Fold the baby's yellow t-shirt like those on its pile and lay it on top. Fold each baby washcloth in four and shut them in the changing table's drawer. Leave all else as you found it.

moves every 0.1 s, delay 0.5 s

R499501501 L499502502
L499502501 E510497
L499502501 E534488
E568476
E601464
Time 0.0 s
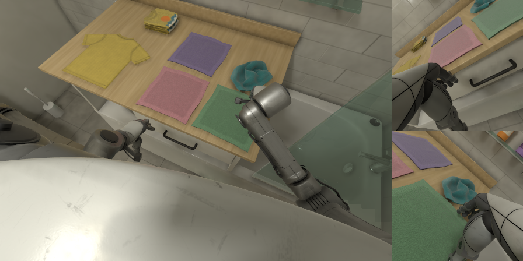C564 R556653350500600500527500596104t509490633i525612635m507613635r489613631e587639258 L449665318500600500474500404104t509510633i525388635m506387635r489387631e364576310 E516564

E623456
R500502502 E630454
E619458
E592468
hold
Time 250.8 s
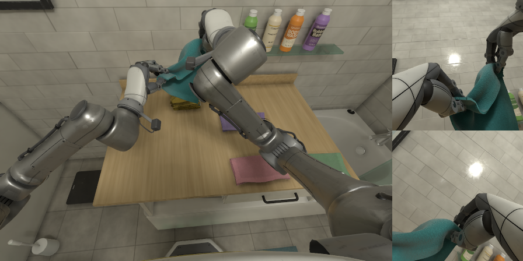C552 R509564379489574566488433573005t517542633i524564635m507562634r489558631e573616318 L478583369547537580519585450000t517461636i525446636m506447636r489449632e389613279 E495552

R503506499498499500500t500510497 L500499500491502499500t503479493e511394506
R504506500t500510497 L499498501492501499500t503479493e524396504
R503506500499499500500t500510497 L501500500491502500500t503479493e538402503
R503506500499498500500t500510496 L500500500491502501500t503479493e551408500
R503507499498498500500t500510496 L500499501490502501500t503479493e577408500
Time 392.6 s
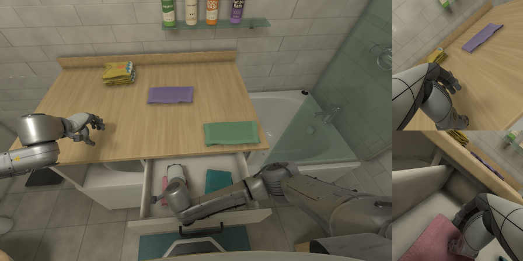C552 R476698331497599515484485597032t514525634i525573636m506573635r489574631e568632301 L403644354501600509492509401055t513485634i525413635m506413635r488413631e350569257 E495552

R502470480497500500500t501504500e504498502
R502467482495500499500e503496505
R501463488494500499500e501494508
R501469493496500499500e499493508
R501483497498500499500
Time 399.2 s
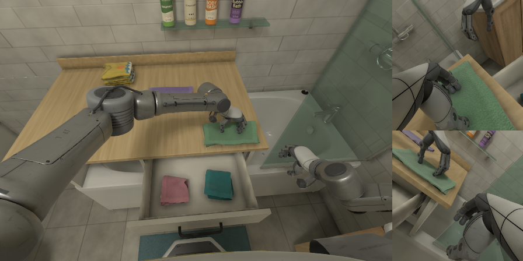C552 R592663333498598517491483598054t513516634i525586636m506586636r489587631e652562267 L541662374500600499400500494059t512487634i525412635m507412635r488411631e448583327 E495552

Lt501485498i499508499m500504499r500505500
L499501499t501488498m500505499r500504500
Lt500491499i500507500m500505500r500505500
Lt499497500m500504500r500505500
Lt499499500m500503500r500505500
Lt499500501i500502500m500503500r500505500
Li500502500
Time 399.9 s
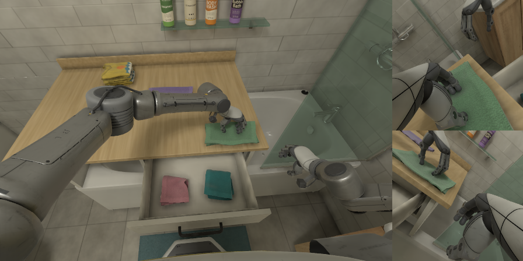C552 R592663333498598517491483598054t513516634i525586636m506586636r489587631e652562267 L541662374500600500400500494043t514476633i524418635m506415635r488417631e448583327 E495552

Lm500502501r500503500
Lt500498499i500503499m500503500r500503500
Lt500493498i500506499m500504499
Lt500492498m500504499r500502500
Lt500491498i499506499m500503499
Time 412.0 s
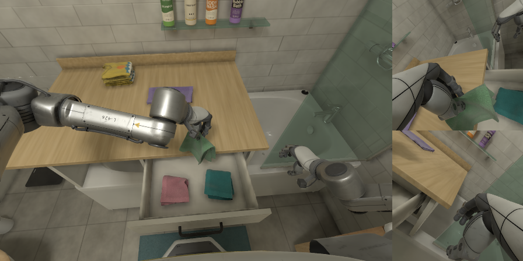C552 R592663333498598517491483598054t513516634i525586636m506586636r489587631e653561267 L504631345497600497431496427004t517458633i525438635m507437635r489443632e399573320 E495552

Lt501489496
Lt501489496
Lt501489496
Lt501489496
Lt501489496
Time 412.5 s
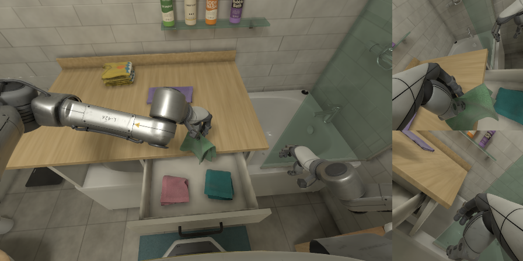C552 R592663333498598517491483598054t513516634i525586636m506586636r489587631e653561267 L504631345497600497431496427004t517458633i525438635m507437635r489443632e399573320 E495552

Lt501489496
Lt501489496
Lt501489496
Lt501489496
Lt501489496
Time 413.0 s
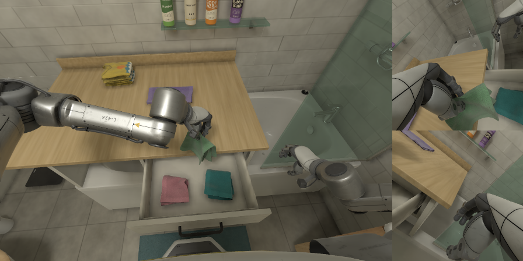C552 R592663333498598517491483598054t513516634i525586636m506586636r489587631e653561267 L504631345497600497431496427004t517458633i525438635m507437635r489443632e399573320 E495552

Lt501489496
Lt501489496
Lt501489496
Lt501489496
Lt501489496
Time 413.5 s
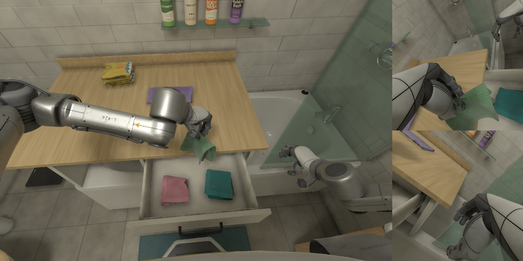C552 R592663333498598517491483598054t513516634i525586636m506586636r489587631e653561267 L504631345497600497431496427004t517458633i525438635m507437635r489443632e399573320 E495552

Lt501489496
Lt501489496
L493502493500496500500t501489496
L482503483499490500500t501489496
L474505476498485501500t501489496e484506490
L472506473498483502500t501489496e486505491
L473508474497483502500t501489496
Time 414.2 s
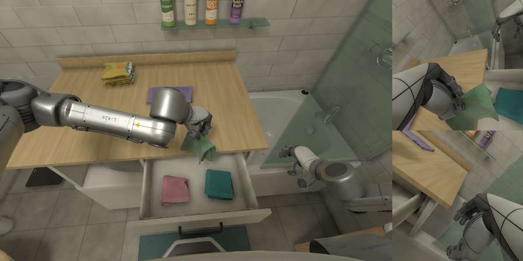C552 R592663333498598517491483598054t513516634i525586636m506586636r489587631e653561267 L504631345497600497431496427004t517458633i525438635m507437635r489443632e399573320 E495552

L475510474497483502500t501489496
L477512475497484502500t501489496
L478513475498484502500t501489496
L480513476498485501500t501489496
L483514477498485501500t501489496
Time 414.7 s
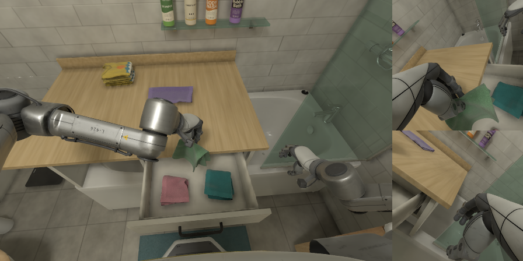C552 R592663333498598517491483598054t513516634i525586636m506586636r489587631e653561267 L496632337497600495445494417004t517458633i525439635m507437635r489443632e394576316 E495552

L486517478497486501500t501489496e500530485
L488520479497487502500t501489496e503550473
L489523480496488501500t501489496e503550470
L490525481497488501500t501489496e503536476
L491526482497489501500t501489496
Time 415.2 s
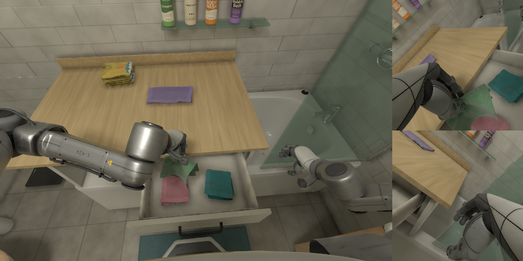C552 R592663333498598517491483598054t513516634i525586636m506586636r489587631e653561267 L484638324498599490471489405004t517458633i525439635m507438635r489443632e389585309 E495552

L493525484497490501500t501489496
L496519488498493500500t501489496
L498510493500496500500t501489496
Lt501489496
L499501499t501489496
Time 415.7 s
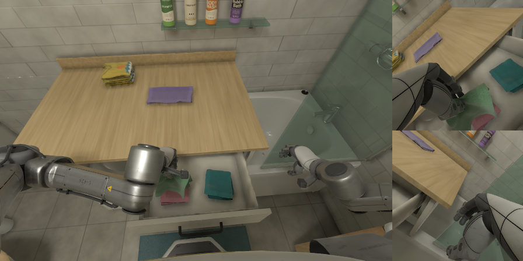C552 R592663333498598517491483598054t513516634i525586636m506586636r489587631e653561268 L479647314500599484494484402003t517458633i525439635m507438635r489443632e389605297 E495552

Lt501489496
Lt501489496
Lt501489496
Lt501489496
Lt501489496
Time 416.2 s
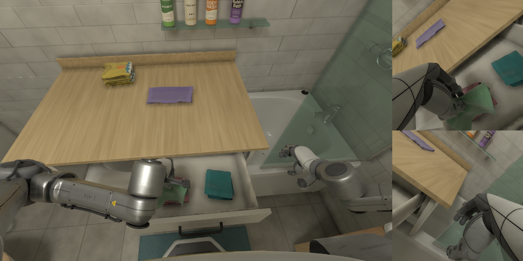C552 R592663333498598517491483598054t513516634i525586636m506586636r489587631e653561268 L477655309501598481504481402003t517458633i525439635m507438635r489443632e389612291 E495552

Lt501489496
Lt501489496
Lt501489496
Lt501489496
Lt501489496
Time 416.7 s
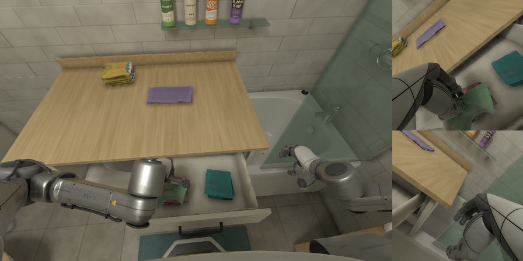C552 R592663333498598517491483598054t513516634i525586636m506586636r489587631e653562268 L477655309501598481504481402003t517458633i525439635m507438635r489443632e389612292 E495552

Lt501489496
Lt501489496
Lt501489496
Lt501489496
L499505497499500500500t501489496
L500511494499499500500t501489496
L500516492499498500500t501489496
L500518493499498500500t501489496
L499520495499498500500t501489496e500504496
L499521496499498500500t501489496
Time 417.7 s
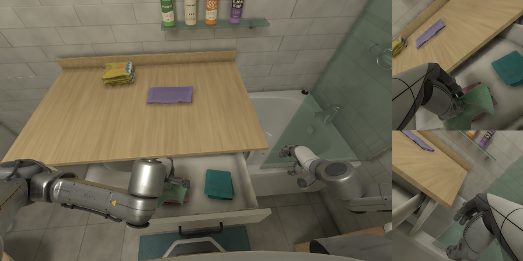C552 R592663333498598517491483598054t513516634i525586636m506586636r489587631e653562268 L477655309501598481504481402003t517458633i525439635m507438635r489443632e389612292 E495552

L499521498499498499500t501489496
L499521500498498499500t501489496
L499521505t501489496
L498519512499499500500t501489496
L498518518t501489496e500495506
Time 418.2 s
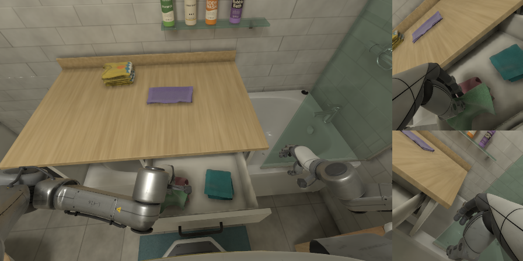C552 R592663333498598517491483598054t513516634i525586636m506586636r489587631e653562268 L477663307501598479507479402003t517458633i525439635m507438635r489443632e390615288 E495552

L497516520t501489496
L497516519501500500500t501489496
L497516517502500500500t501489496
L498518514504500500500t501489496
L498520511506500500500t501489496
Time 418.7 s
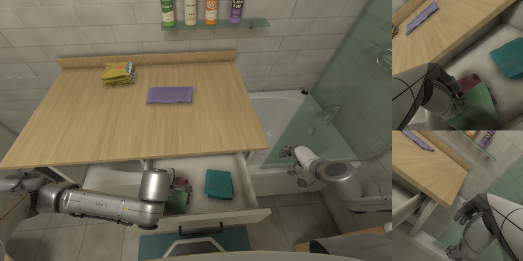C552 R592663333498598517491483598054t513516634i525586636m506586636r489587631e653562268 L477673310502597476509476403003t517458633i525439634m507438635r489443632e390617286 E495552

L499521508507500500500t501489496
L499520507508500500500t501489496e503505496
L499518506508500500500t501489496e503505497
L498516505507500500500t501489496
L498514505506500500500t501489496
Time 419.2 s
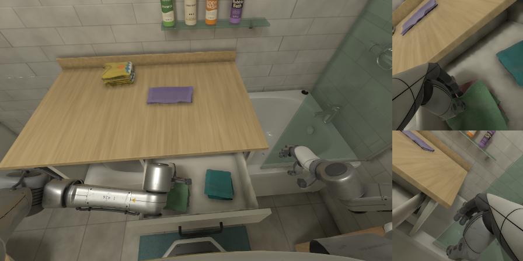C552 R592663333498598517491483598054t513516634i525586636m506586636r489587631e653562267 L476682319502598479509479403003t517458633i525439635m507438635r489443632e391617287 E495552

L498512505506500501500t501489496
L499509503505500500500t501489496
Lt501489496
Lt501489496
Lt501489497
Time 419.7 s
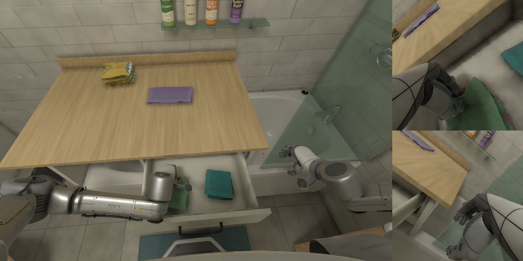C552 R592663333498598517491483598054t513516634i525586636m506586636r489587631e653562268 L476691323501600491509491401003t517458633i525439635m507438635r489443632e392621284 E495552

Lt501489497
Lt501489496
Lt501489496m500504499
Lt501489496r500501500
Lt501489496
L499502500501500500500t501489496
L499501503505500501500t501489496
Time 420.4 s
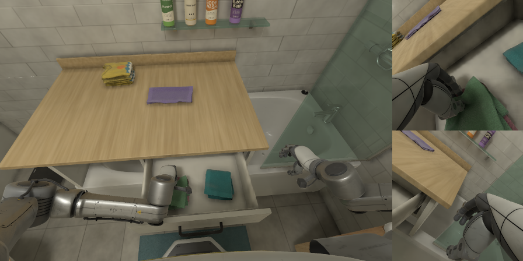C552 R592663333498598517491483598054t513516634i525586636m506586636r489587631e653561268 L476693325501600496509496400003t517457633i525438635m507438635r489443632e393622283 E495552

L499501505509500501500t501489496
L500500506511500501500t501489496
L500500506512500501500t501489496e503503498
L500501506513500501500t501489496e503503499
L499502507513500501500t501489496
L499501506511500500500t501490496
L499501505509500500500t501490496
L499501502506500500500t501490497
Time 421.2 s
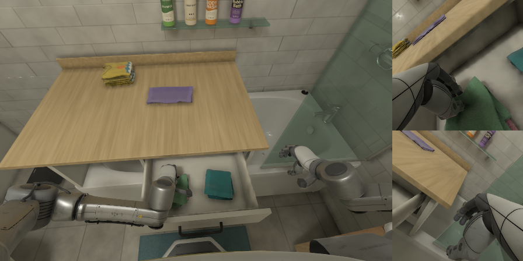C552 R592663333498598517491483598054t513516634i525586636m506586636r489587631e653561268 L476693328499600508509508401003t517457633i525438635m507438635r489443632e394624281 E495552

L500501501t501490497
Lt501490497
Lt501490497
Lt501490497
Lt501490496m499505498
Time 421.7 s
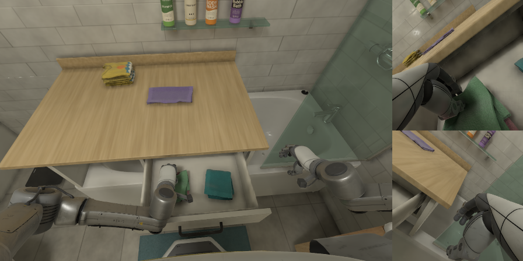C552 R592663333498598517491483598054t513516634i525586636m506586636r489587631e653561268 L475693332498596526509526404003t517457633i525438635m507438636r489443632e396626280 E495552

L500502500t501490496i498509497
Lt501490496
Lt501489496
Lt501489496
Lt501489496
Lt501489496
L499497500502500500500t501489496
L499492501505500500500t501489496
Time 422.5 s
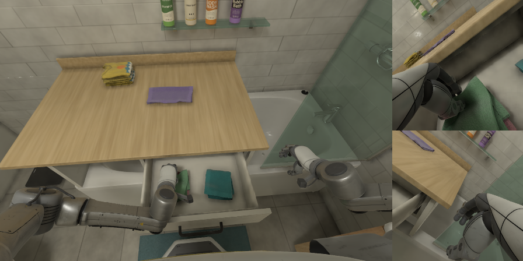C552 R592663333498598517491483598054t513516634i525586636m506586636r489587631e653561268 L476693332498596527509527404003t517457633i524438635m506438635r489443632e396627279 E495552

L499489502507500501500t501489496
L499490502508500501500t501489496e500498503
L499491503508500501500t501489496e501498504
L499492504508500500500t501489496e501498503
L499493504508500500500t501489496
L499495504508500501500t501489496
L499498502t501489496
L499500501502500500500t501489496
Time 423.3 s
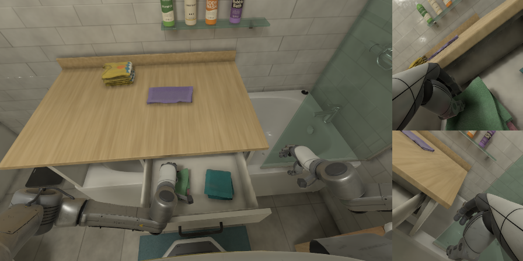C552 R592663333498598517491483598054t513516634i525586636m506586636r489587631e653561268 L476689333497594535508535407002t517457633i524438635m506438635r489443632e396627279 E495552

L499503500t501489496
Lt501489496
Lt501489496
Lt501489496
Lt501489496
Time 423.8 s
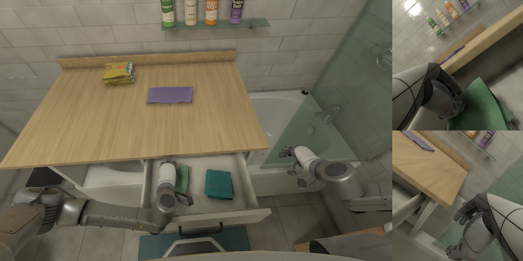C552 R592663333498598517491482598054t513516634i525586636m506586636r489587631e653562268 L476685336496588546508547412002t517457633i524438635m506438635r489443632e397627280 E495552

L498501499498499500500t501489496
L498497497495499500500t501489496
L500490494493500500500t501489496
L500486492493500500500t501489496
L500485490492500499500t501489496
L499485491491500499500t501489496e493490507
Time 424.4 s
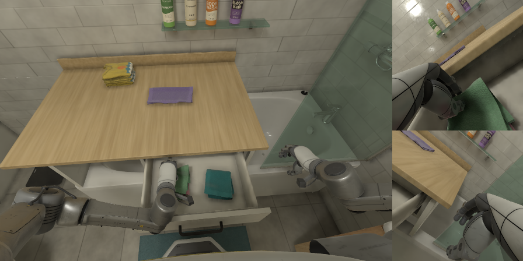C552 R592663334498598517491482598054t513516634i525586636m506586636r489587631e653562269 L476684337497588547508547412002t517457633i524438635m506438635r489443632e397627281 E495552

L499484492490500499500t501489496e493489509
L500482492490500499500t501489496e494489509
L500480491489500499500t501489496
L499479489489500499500t501489496
L499480488489500499500t501489496
